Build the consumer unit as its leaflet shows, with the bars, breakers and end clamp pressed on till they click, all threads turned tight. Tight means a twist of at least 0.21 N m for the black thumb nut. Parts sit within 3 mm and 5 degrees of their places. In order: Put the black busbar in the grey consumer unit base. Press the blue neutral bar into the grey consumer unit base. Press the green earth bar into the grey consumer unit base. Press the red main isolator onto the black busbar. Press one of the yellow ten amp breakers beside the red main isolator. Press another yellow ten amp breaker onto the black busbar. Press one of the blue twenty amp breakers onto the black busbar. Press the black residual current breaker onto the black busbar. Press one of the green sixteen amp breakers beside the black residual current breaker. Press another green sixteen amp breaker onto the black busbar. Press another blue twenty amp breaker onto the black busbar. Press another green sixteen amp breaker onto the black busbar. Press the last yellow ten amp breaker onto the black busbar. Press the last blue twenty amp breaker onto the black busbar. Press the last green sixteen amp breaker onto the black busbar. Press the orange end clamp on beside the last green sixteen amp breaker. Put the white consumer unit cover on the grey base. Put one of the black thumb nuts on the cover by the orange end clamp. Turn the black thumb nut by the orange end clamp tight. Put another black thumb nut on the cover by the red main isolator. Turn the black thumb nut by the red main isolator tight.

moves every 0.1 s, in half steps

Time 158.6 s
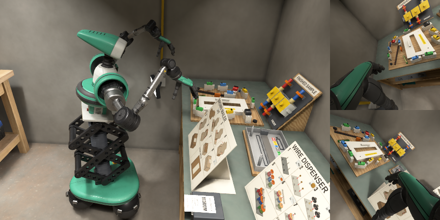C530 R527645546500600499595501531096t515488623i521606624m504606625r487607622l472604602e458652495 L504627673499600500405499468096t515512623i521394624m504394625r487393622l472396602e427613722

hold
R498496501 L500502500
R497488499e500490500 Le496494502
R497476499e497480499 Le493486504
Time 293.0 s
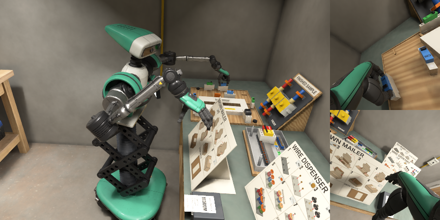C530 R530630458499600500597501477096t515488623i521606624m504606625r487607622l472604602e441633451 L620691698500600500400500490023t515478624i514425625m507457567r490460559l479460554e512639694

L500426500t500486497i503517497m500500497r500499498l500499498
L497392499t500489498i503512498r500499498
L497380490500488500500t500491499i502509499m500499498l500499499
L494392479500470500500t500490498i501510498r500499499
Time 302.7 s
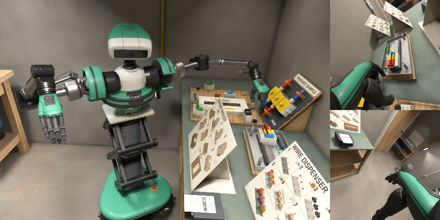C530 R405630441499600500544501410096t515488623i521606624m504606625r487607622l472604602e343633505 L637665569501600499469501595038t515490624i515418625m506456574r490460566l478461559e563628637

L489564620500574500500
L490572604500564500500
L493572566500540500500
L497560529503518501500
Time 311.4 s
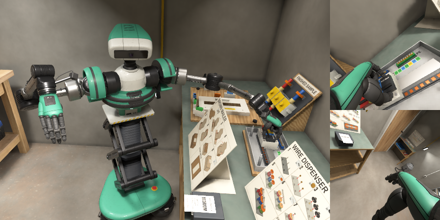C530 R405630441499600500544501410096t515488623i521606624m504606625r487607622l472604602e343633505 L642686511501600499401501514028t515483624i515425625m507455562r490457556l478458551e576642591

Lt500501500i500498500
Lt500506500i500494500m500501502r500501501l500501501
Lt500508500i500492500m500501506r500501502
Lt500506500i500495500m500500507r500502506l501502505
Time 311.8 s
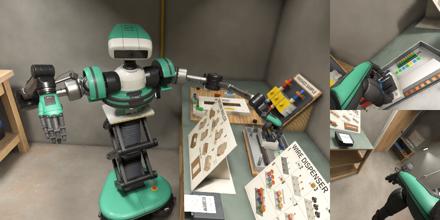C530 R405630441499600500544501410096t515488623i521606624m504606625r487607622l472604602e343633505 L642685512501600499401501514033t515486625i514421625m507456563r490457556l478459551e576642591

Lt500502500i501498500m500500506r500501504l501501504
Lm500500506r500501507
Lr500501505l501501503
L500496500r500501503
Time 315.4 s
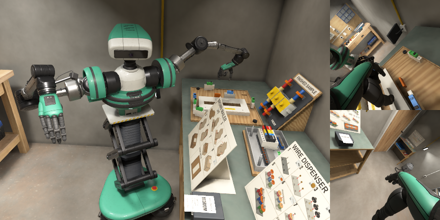C530 R405630441499600500544501410096t515488623i521606624m504606625r487607622l472604602e343633505 L610662660500600499597500477038t515490625i515417625m507456575r490460566l479461559e555599634

hold
hold
B497501505
B490505519
B481511538
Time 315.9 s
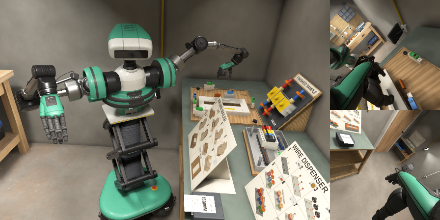C530 R406631440499600501545501411096t515488623i521606624m504606625r487607622l472604602e344633505 L609662661500600500598500478038t515490625i515417625m507456575r490460566l479461559e554599638

B474514552
B473515554
B477512545
B486508528
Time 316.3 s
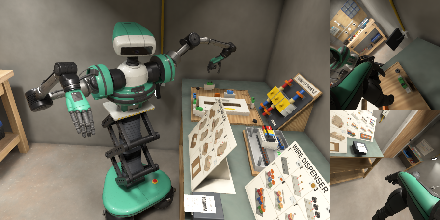C530 R428629450499600500558500418096t515488623i521606624m504606625r487607622l472604602e357633503 L595663699500600499600500493038t515490625i515417625m507456575r490460566l479461559e545599664

hold
hold
hold
hold
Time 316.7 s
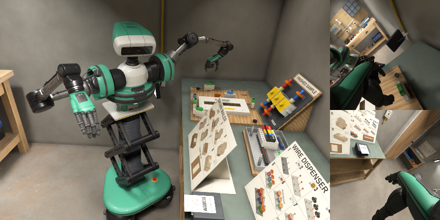C530 R430631449499600501559501419096t515488623i521606624m504606625r487607622l472604602e358633502 L593662701500600500600500495038t515490625i515417625m507456575r490460566l479461559e544599667

hold
hold
hold
hold
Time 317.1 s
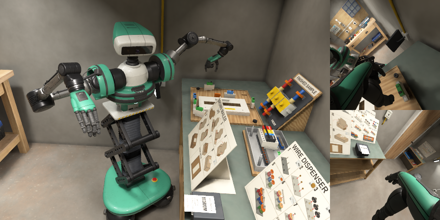C530 R430630450499600500559501419096t515488623i521606624m504606625r487607622l472604602e358633502 L593663702500600499600500495038t515490625i515417625m507456575r490460566l479461559e544599667

hold
hold
L500520500e506500495
L501542497e512504492
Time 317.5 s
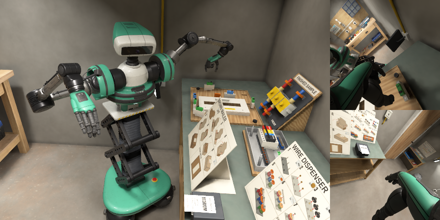C530 R430630450499600500559501419096t515488623i521606624m504606625r487607622l472604602e358633502 L593664702500600500600500495038t515490625i515417625m507456575r490460566l479461559e544599667

L502566495e516514496
L502576495
L501568497
L501548497
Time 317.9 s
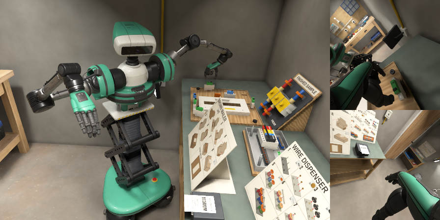C530 R430630450499600500559501419096t515488623i521606624m504606625r487607622l472604602e358633502 L593676701500600499600500495038t515490625i515417625m507456575r490460566l479461559e547603667

L500522500
hold
L500498500
hold
hold
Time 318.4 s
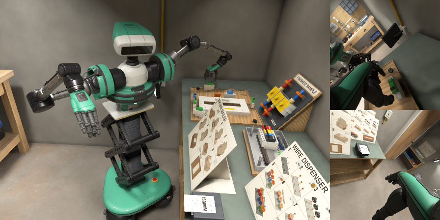C530 R430630450499600500559501419096t515488623i521606624m504606625r487607622l472604602e358633502 L593681701500600499600500495038t515490625i515417625m507456575r490460566l479461559e548604667

hold
L501518502
L499536503
L501546502
L500540500
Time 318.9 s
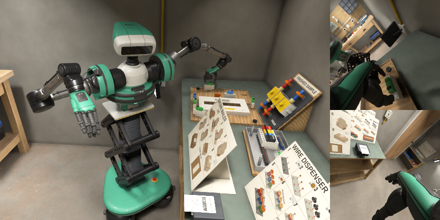C530 R430630450499600500559501419096t515488623i521606624m504606625r487607622l472604602e358633502 L593686701500600499600500495038t515490625i515417625m507456575r490460566l479461559e549607667

L500524500
hold
L500500500
hold
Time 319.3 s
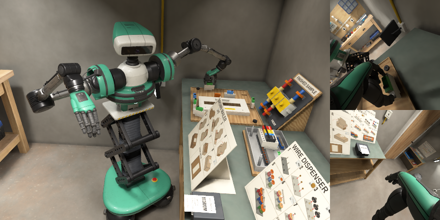C530 R430630450499600500559501419096t515488623i521606624m504606625r487607622l472604602e358633502 L593689701500600499600500495038t515490625i515417625m507456575r490460566l479461559e550609667

Lt500498500i500503500
Lt500492500i500508500
Lt500499500i500501500
Lt501486498i501514498m500500498r500500499l500500499
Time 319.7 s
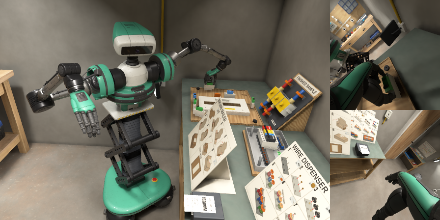C530 R430630450499600500559501419096t515488623i521606624m504606625r487607622l472604602e358633502 L593689701500600499600500495032t515486625i515421625m507456574r490460566l479461559e550609667

Lt503468491i504532491m500500497r500500497l500499498
Lt505451480i507548479m500500497l501500497
Lt505450477i507548476m500500497r500500497l501499497
Lt506450476i508549474m500500497r500500497
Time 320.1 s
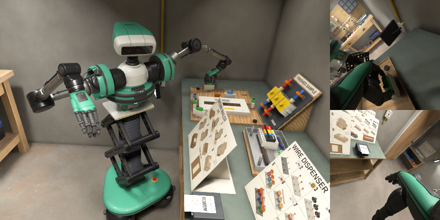C530 R430630450499600500559501419096t515488623i521606624m504606625r487607622l472604602e358633502 L594690701500600499600500495022t515478623i516425625m507456571r490460563l479460556e550609667

Lt505454480i507547478m500500497r500500497l501499498
Lt505462485i506544482m500500497r500500497l500500498
L500496500t503470490i505540487m500500497r500500497l500500498
L498478501t502476493i504534491m500500497l500500498
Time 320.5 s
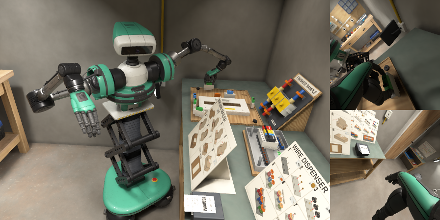C530 R430630450499600500559501419096t515488623i521606624m504606625r487607622l472604602e358633502 L594689701500600499600500495022t515477624i520424625m507456567r490460559l479460553e550609667

L498452501t502481495i501529493m500500497r500499497l500499498
L500418500t504481495i498523494m500500497
L503394492500506500500t504484497i501517497l500499499
L514396466500526500500t502487498i501513498m500499498r500499499l500499499
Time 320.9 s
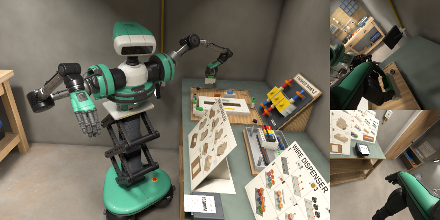C530 R430630450499600500559501419096t515488623i521606624m504606625r487607622l472604602e358633502 L594672700500600500600500491025t516481624i515426625m507456563r490459557l478459552e546602667

L530414431500548500500t501486497i501514497
L543446404500566500500t501484497i502516497r499499499
L549472390500576500500t501483496i502517496r499499499
L551490384500580500500t501479495i503521495e502470468
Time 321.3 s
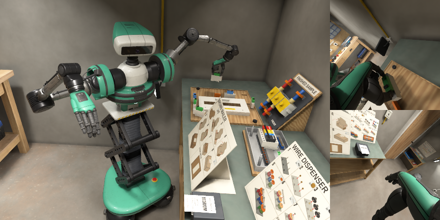C530 R430630450499600500559501419096t515488623i521606624m504606625r487607622l472604602e358633502 L603663680499600500585501447025t516481624i515426625m507455562r490458556l478458551e544592661

L549496385499580498500t501477494i502522494e506476468
L549498385499580498500t501476494i503524494
L549498385499580498500
L549498385499580498500
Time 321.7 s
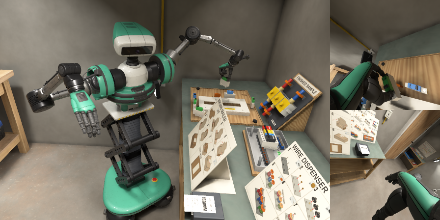C530 R430630450499600500559501419096t515488623i521606624m504606625r487607622l472604602e358633502 L613663657499600500542501409025t516480624i516426625m507455562r490457556l478458551e546589655

L549498385499580498500t501477494i502523494
L552498386499580498500
L552498386499580498500t502478495i502522495e519500475
L550498387499580498500t502479495i503521495e519502475
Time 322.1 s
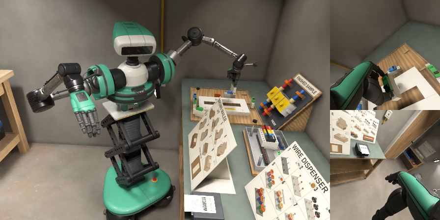C530 R430630450499600500559501419096t515488623i521606624m504606625r487607622l472604602e358633502 L623663633499600501487501401025t516480624i515426625m507455562r490457556l478458551e550589650

L550496387498580496500t501480495i503520495e518504478
L550498387496580497500t501482496i502518496e520512481
L552498386496582497500t501483496e521514480
L553498388499580498500e525518478
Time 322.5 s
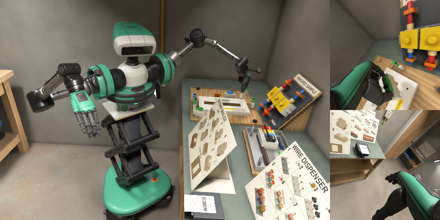C530 R430630450499600500559501419096t515488623i521606624m504606625r487607622l472604602e358633502 L633663609499600501435500424025t516481624i515426625m507455562r490457556l478458551e554591645

L553498388499580498500e527520477
L552498390496578497500e526522476
L548498397496574497500t501480496i503520495e524522477
L540498419496560497500t501479495i503521495
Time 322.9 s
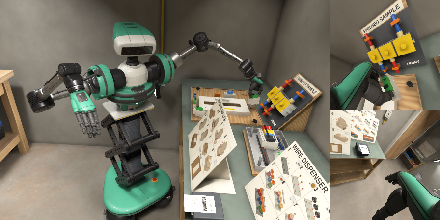C530 R430630450499600500559501419096t515488623i521606624m504606625r487607622l472604602e358633502 L643663587499600501405500468025t515481624i515426625m507455562r490457556l478458551e560595639

L530496444496542497500
L516500474497522499500t501478495i502522494
Lt501477495
L501498502
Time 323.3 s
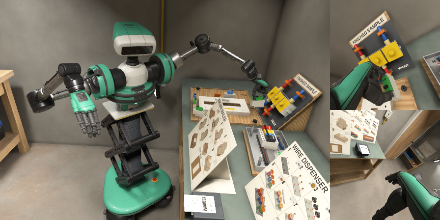C530 R430630450499600500559501419096t515488623i521606624m504606625r487607622l472604602e358634502 L645663581500600500402500482025t515481624i515427625m507455562r490457556l478458551e562597637

hold
Lt502479495i503521495
Lt502480495i503520495
Lt502481496i502519496 B501500496
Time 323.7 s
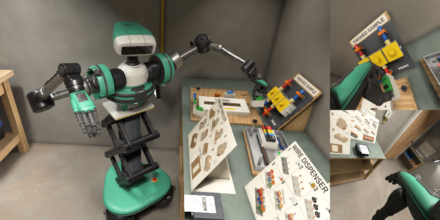C530 R430630450499600500559501419096t515488623i521606624m504606625r487607622l472604602e358633502 L646663581500600500402500482025t515481624i516426625m507455562r490457556l478458551e562597637

B502499484
Lt502479495i502520495 B505498466
Lt501480496 B507497449
Lt501481496i502519495 B509497438
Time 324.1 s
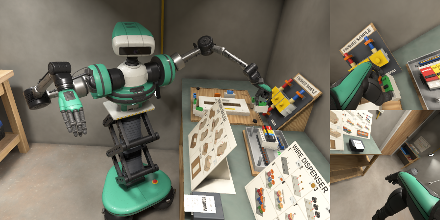C530 R419630450499600500552501415096t515488623i521606624m504606625r487607622l472604602e351633508 L644663564500600500401500490025t515481624i515426625m507455562r490457556l478458551e565597626

Lt502482496 B510496431
Li502518496 B510496430
Lt502481496i503519496 B509496435
Lt501480496 B507497446
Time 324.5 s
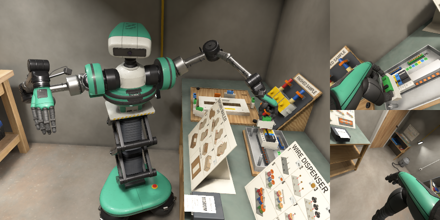C530 R390630455499600501533501406096t515488623i521606624m504606625r487607622l472604602e337634524 L634663518500600500401500511025t516481624i516427625m507455562r490457556l478458551e570597599

B506498460
B503499478
hold
hold
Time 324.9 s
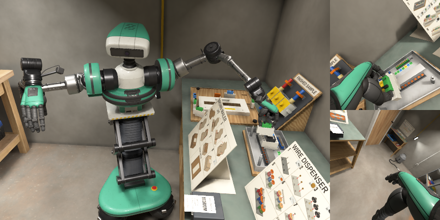C530 R382631457499600501528501404096t515488623i521606624m504606625r487607622l472604602e333634531 L630663507500600500401500516025t515481624i516426625m507455562r490457556l478458551e570597588

hold
hold
L499498498
hold
